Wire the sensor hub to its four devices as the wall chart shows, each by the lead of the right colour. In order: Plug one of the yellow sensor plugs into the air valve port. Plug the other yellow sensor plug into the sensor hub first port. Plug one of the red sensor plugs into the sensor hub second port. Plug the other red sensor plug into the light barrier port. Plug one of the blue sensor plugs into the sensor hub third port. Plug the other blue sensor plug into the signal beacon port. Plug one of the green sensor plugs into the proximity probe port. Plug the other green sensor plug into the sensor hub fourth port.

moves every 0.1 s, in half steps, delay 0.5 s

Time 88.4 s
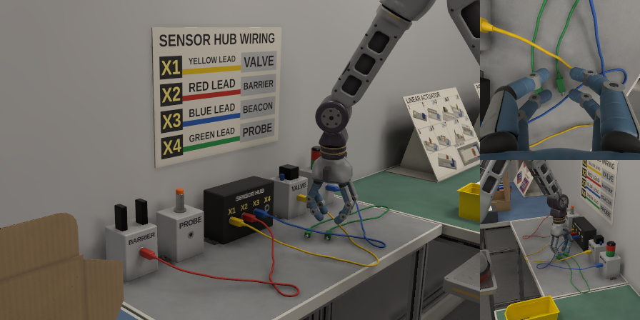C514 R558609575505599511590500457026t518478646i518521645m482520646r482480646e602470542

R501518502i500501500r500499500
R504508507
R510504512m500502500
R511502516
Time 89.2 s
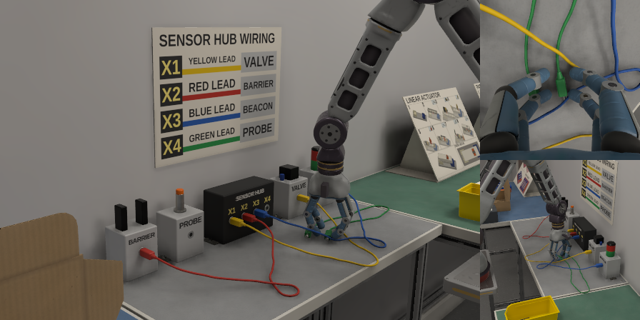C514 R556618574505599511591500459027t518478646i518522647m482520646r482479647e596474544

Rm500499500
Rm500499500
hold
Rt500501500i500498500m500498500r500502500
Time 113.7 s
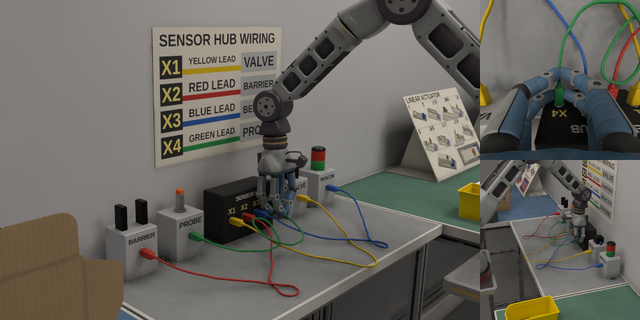C514 R526607579508599493432500426000t519496646i518505648m482510646r482486646e585485549

hold
hold
R502500499t500521487i500467478m500469482r500531484
R500500500t500508494i500484489m500483491r500518492
Rt500492499i500505497m500500498r500502499
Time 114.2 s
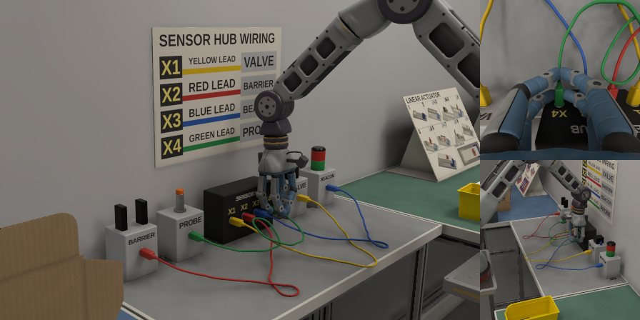C514 R526607579507600494432500426000t519496646i518505648m482511646r482486646e586484549

Rt500487500i500513499m500507500r500496500
Rt499487501m500507500r500496500
Rt500492502m500507501r500496501
Rt500498501m500504501r500498501
Rr500500501
Rt500499500i500502500m500505501r500499500
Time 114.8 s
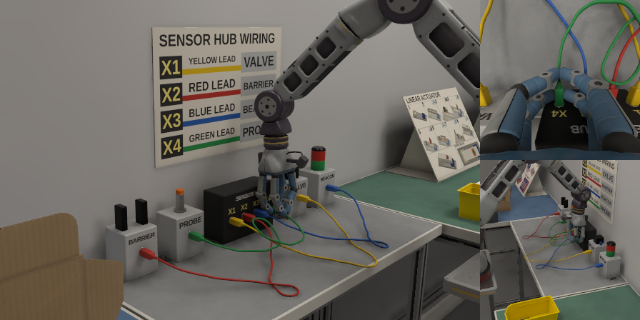C514 R526607579507600494432500426000t519494645i518505646m482512646r482486646e586484549

R500494500t500495500i500506500m500509501r500496500
R500486500t500491500i500509501m500514501r500492500
R501472496t500489500i500511500m500518500r500489500
R504460491t500489500i500512500m500519499r500488500
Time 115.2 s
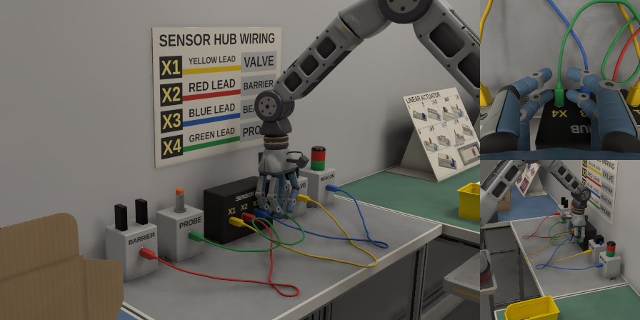C514 R526607579507600494432500426020t519482647i518517646m482517646r482481647e586484549

R513446480501500502500t500489500i500512500m500518499r500488500
R522440469t500489500i500512500m500509500r500488500
R531436454503502503500t500489500i500512500m500506500r500488500
R538438442505502503500m500502501
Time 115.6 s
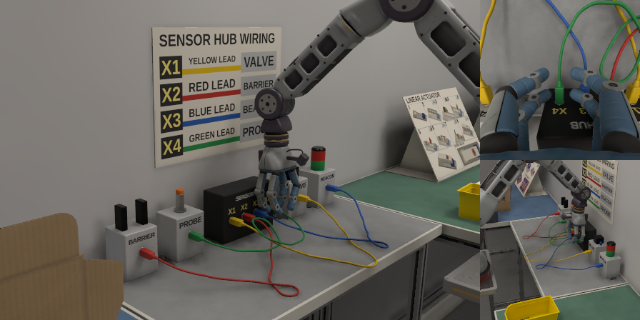C514 R526605579507600494432500426032t519476647i518524647m482525647r482477647e587483549

R545436431503502503500m500501500
R548436428503502503500
R548436428503502503500
R545438431503500503500
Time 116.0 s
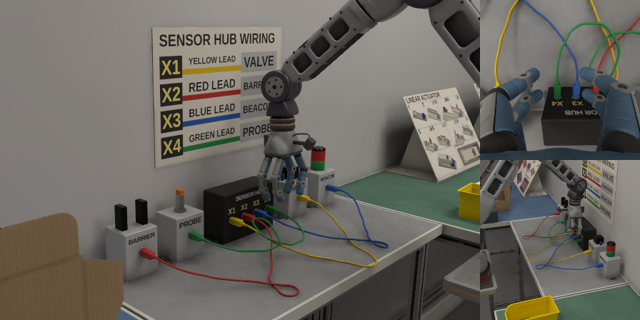C514 R530594574505600495432500426059t519462647i518537647m482543646r482463647e593477544

R538444444502500501500
R531452456
R520466469500502500500
R511478480
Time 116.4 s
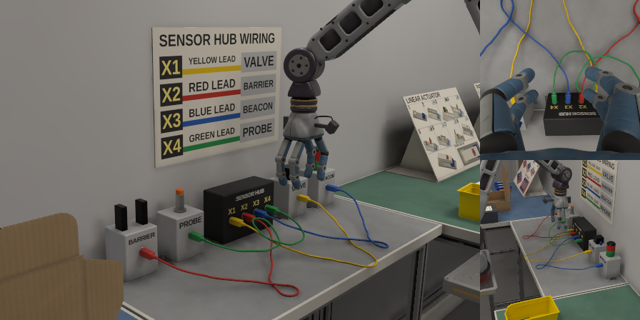C514 R539580560502600498431500428071t519456647i518544647m482544647r482456647e607465533

R504490493500500500500
hold
hold
hold
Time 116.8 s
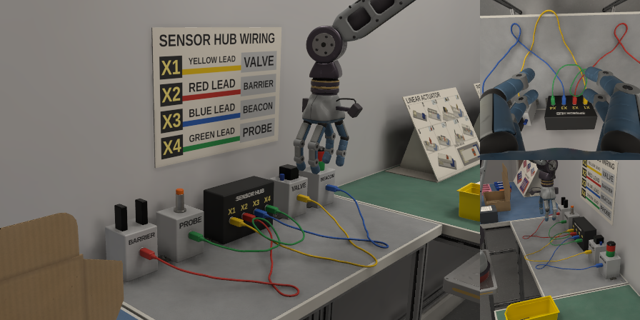C514 R547569549501600500431500428071t519456647i518544647m482544647r482456647e622458524

hold
hold
hold
hold
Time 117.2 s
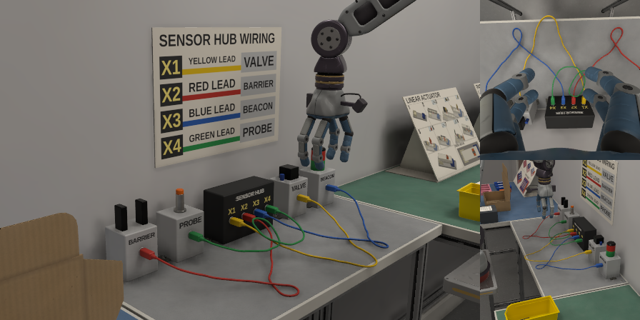C514 R548567547500600500431500428071t519456647i518544647m482544647r482456647e625457522

hold
hold
hold
hold
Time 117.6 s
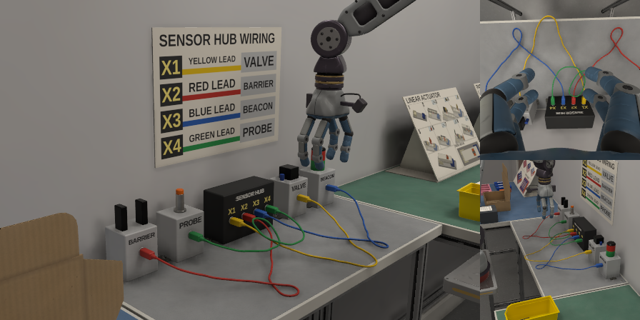C514 R548567548500600500431500428071t519456647i518544647m482544647r482456647e625457522

hold
hold
hold
hold
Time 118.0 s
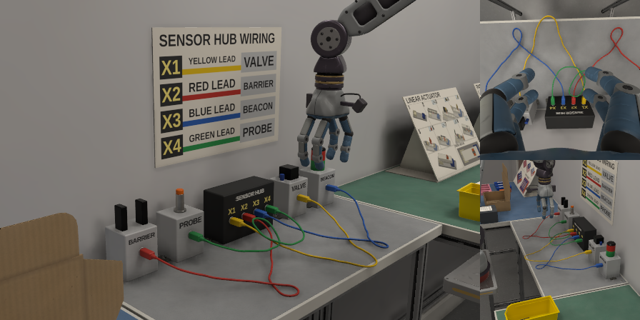C514 R548567548500600500431500428071t519456647i518544647m482544647r482456647e625457522

done
